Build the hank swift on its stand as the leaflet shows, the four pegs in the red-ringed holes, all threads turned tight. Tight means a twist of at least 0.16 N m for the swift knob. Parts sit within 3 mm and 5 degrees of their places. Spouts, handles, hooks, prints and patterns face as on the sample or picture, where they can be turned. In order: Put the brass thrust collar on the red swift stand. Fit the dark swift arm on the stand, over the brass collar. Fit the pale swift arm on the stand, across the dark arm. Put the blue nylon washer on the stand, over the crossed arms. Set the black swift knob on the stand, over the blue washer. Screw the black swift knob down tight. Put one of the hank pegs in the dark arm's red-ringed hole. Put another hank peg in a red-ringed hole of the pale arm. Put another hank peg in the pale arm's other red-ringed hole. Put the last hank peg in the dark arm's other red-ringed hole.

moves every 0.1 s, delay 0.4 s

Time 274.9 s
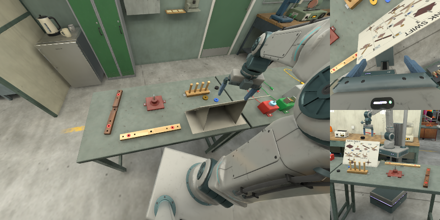C555 R578599335500600500596500474110e544517258

hold
B501500504
B505500516
B509500533
B514501549
R499500501 B517501561
B520501569
R499500501 B521501573
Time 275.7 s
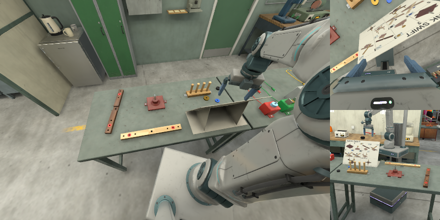C555 R578599335500600500596500474110e544517258

B522502575
B521501572
B519501565
B516501554
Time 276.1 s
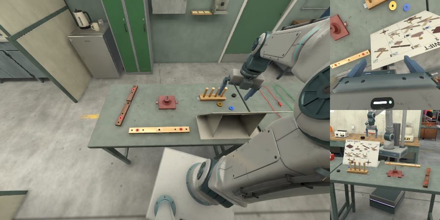C555 R577599335500600500596500474110e545517257

B512501542
B507500526
R501500499
R502500498
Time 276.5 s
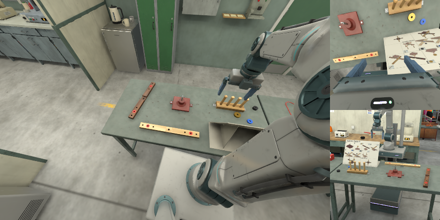C555 R577599336500600500596500474110e545517257

hold
hold
hold
R501501500500500500460
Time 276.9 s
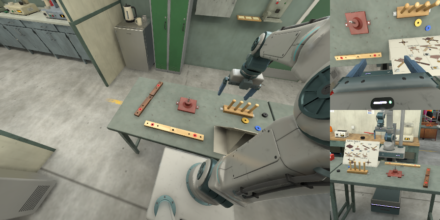C555 R577599335500600500596500474110e544517258

R507505501
R515511503
R524519505
R531528505
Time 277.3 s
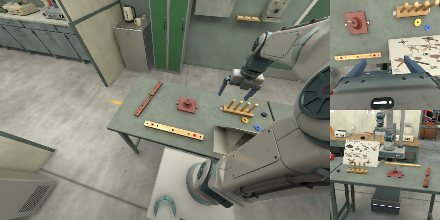C555 R578600335500600500596500474107e544517258

R536535506500501500500
R539538507
R540539507
R540540507
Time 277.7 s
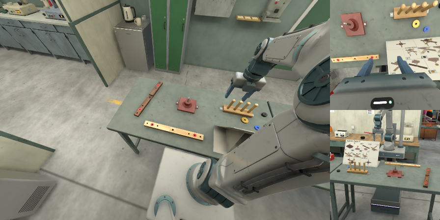C555 R585605337500600500596500474070e547517262

R539541507
R539541507501501500500
R539540507
R540539507
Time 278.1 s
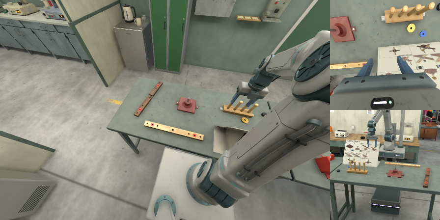C555 R601622340499600500596500473070e558521273

R540540507500501499500
R539541507
R538541507
R537540506
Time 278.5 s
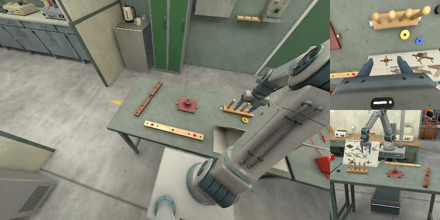C555 R618639343499600500596501472070e571529286

R533537506501501500500
R527532505
R519524504
R512518502
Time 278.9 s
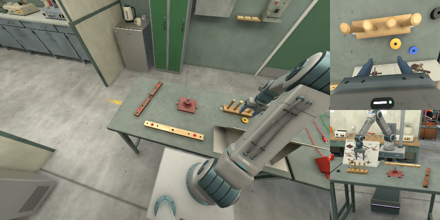C555 R634656345500600500596500471070e585541295

R507512501
R504508501
hold
hold
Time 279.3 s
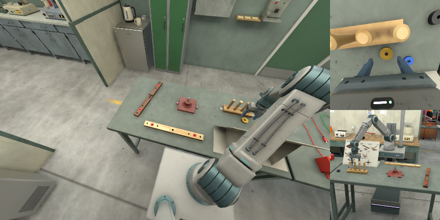C555 R644668347499600500596501471070e595552301

hold
hold
R499508499
R498515499
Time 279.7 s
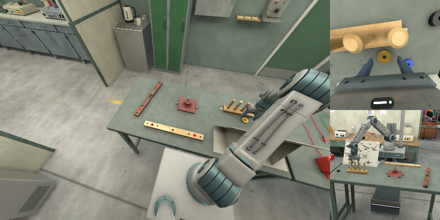C555 R646671348500600501596501470070e598556302

R498518499
R499516500
R499512500
R500507501
R500503500
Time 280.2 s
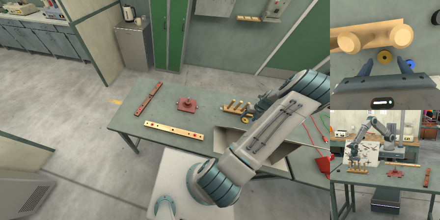C555 R646674347499600500596501470070e598557303

hold
hold
R500500500
R500500500500500500460
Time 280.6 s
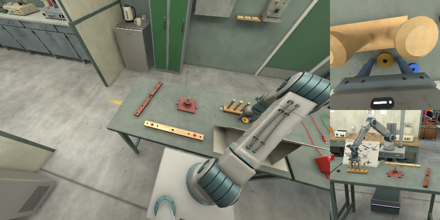C555 R645679348500600501596501470070e600560304

R500500500500500500460
R500500500500500500460
R499500500500500500490
R500500500500500500490
R500500500500500500490
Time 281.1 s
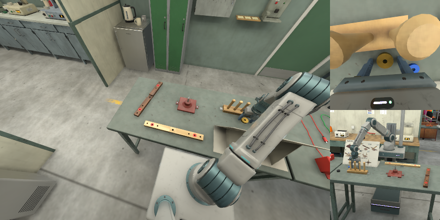C555 R645680347500600501596501470068e600560304

R500500500
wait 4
R500496500
R500492500
R499485500
R496479501
R489470505
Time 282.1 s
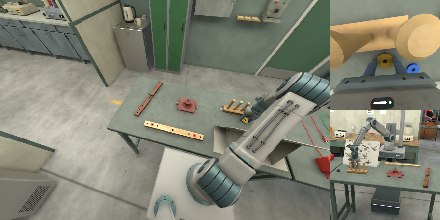C555 R645680347500600501596501470047e600560304

R479467508
R465471512
R454479515
R449486517
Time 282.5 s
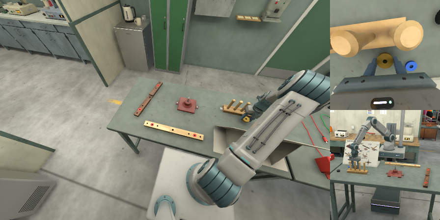C555 R645674348500600501596501470047e598556303

R448488518
R448489518
R448489518
R448490518
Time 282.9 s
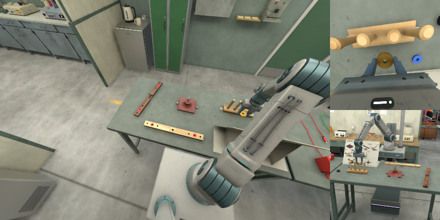C555 R631663352500600501596500470047e587547302

R448490518
R449489518
R448489518
R448489519
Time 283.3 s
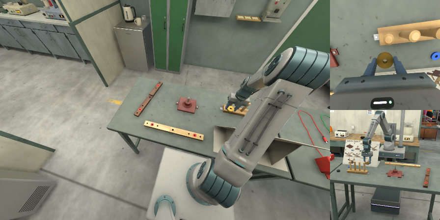C555 R610658360500600501596500470047e575541304

R448490519
R449490518
R449489518
R448489518
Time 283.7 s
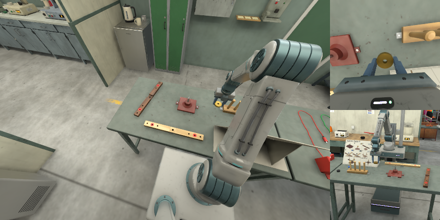C555 R588654367500600501595500470047e564538306

R449490518
R455493516
R462497513
R473503509
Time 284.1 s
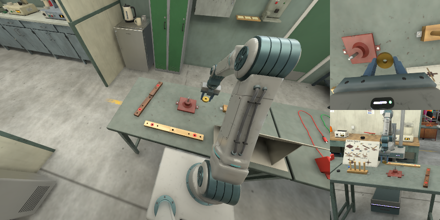C555 R566650375500600501595500470047e553537307

R482508507
R491509503
R497506501
R499503500
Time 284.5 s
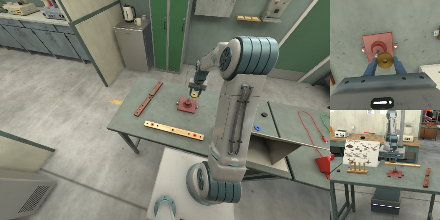C555 R547647382500600500596500470047e544538310

hold
hold
hold
hold
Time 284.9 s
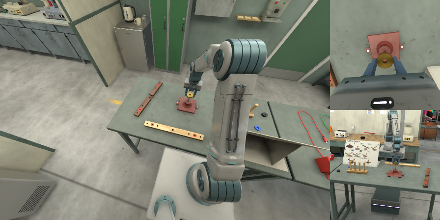C555 R542650384500600501596500470047e542540312

R500500500
R500502501
R500504501
R500504500
R500504500
R500505500
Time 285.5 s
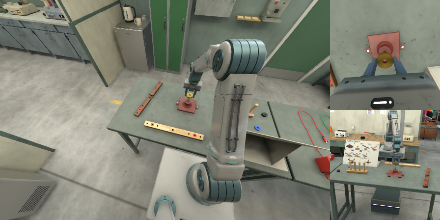C555 R542651384500600501596501470047e542540313

R500506500
R500505500
R500505499
R500505500
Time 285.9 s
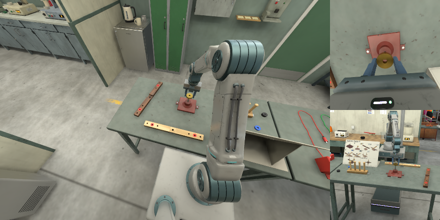C555 R541653384500600501596501470047e542541314

R500505500
R500504500
R500505499
R500505499
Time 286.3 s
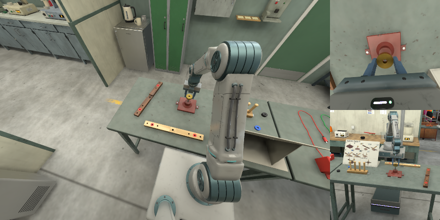C555 R541655384500600501596501470047e542542315

R500505500
R500505500
R500505500
R500505500
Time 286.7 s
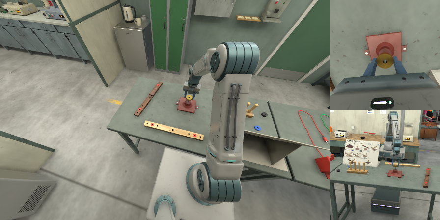C555 R541657384500600501596501470047e542543316

R500505500
R500505500
R500505500
R500505500
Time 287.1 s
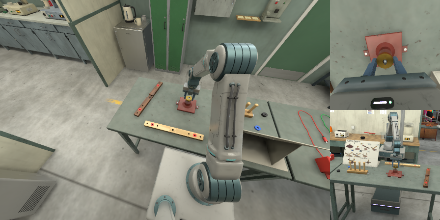C555 R541660384500600501596501470047e542544317

R500505499
R500505499
R500505500
R500505500
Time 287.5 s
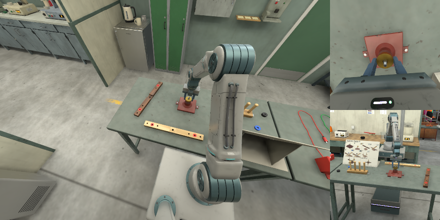C555 R541662384500600501596501470047e542545318

R500504500
R500504500
R500505500
R500505500
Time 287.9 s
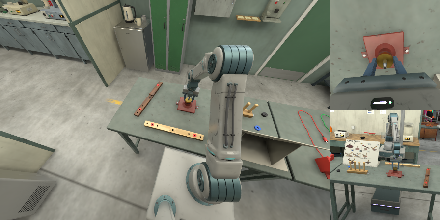C555 R541665384500600501596501470047e542546319

hold
hold
R500502500500500501515
hold
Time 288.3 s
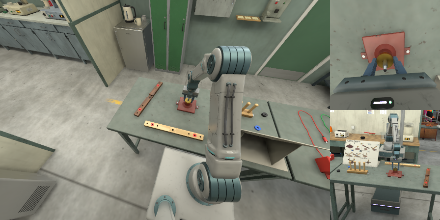C555 R541667384500600501596501470047e542548320

hold
hold
hold
hold
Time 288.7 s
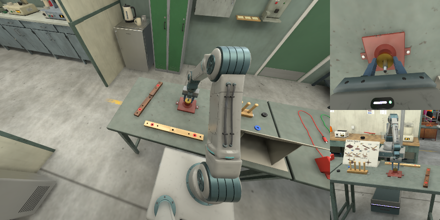C555 R541667384499600501596501470055e542548321

R501499500
hold
R500496500
R500491500
R500482500
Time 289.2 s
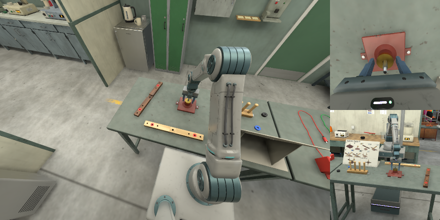C555 R541668384499600501596501470062e543548321

R500471500
R494462501500501500500
R484459504499502499500
R471469508499503499500
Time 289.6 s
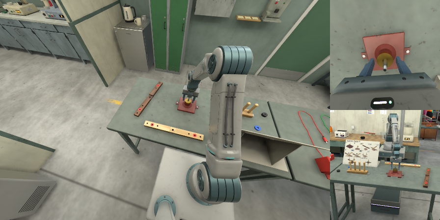C555 R541665384499600501596501470062e543547320

R459487511500503500500
R452503513500502500500
R450510513500502500500
R450512513500503500500
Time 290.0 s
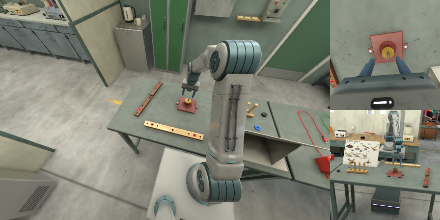C555 R537650386499600500595501469062e541541314

R451513513
R451513513500502501500
R450513513500502501500
R450512513500503500500
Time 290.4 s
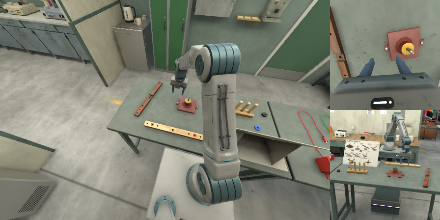C555 R517651390500600500594500465062e532544316

R451512513500503500500
R451512514
R451513514500502500500
R454513512500503500500
